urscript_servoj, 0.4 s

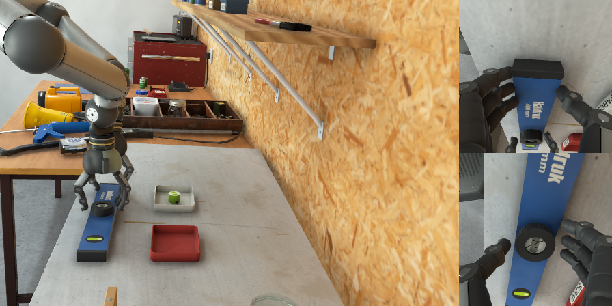R joints 53 54 -84 101 -68 -25 134, 427 -292 789, 1 0 -100, 100 -5 1, 68, tips 0 -43 145, 23 41 146, 0 42 146, -23 42 147. L joints 67 -5 -107 55 -53 2 -50, 484 -134 771, -10 -28 -96, 94 -35 0, 54, tips 0 37 145, 23 -36 147, 0 -34 147, -23 -29 146. Torso joints 820. Base. Camera 147 -1470 1320, 45 84 -30, 89 -45 8
servoj([0.9240, 0.9461, -1.4669, 1.7622, -1.1859, -0.4437, 2.3309]) # right
rq_move(118) # right
set_thumb([0.000, -0.043, 0.145]) # right
set_index([0.023, 0.041, 0.146]) # right
set_middle([0.000, 0.042, 0.146]) # right
set_ring([-0.023, 0.042, 0.147]) # right
servoj([1.1687, -0.0941, -1.8674, 0.9680, -0.9336, 0.0330, -0.8648]) # left
rq_move(147) # left
set_thumb([0.000, 0.037, 0.145]) # left
set_index([0.023, -0.036, 0.147]) # left
set_middle([0.000, -0.034, 0.147]) # left
set_ring([-0.023, -0.029, 0.146]) # left
set_torso([0.820])
set_base([0.000, 0.000, 0.0000])

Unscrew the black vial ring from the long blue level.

servoj([0.9230, 0.9449, -1.4648, 1.7607, -1.1889, -0.4428, 2.3458]) # right
rq_move(150) # right
set_thumb([0.000, -0.034, 0.145]) # right
set_index([0.023, 0.032, 0.146]) # right
set_middle([0.000, 0.033, 0.146]) # right
set_ring([-0.023, 0.034, 0.147]) # right
servoj([1.1687, -0.0997, -1.8709, 0.9624, -0.9362, 0.0290, -0.8633]) # left
rq_move(176) # left
set_thumb([0.000, 0.009, 0.137]) # left
set_index([0.023, -0.016, 0.142]) # left
set_middle([0.000, -0.016, 0.142]) # left
set_ring([-0.023, -0.020, 0.145]) # left
set_base([0.000, 0.000, -0.0004])
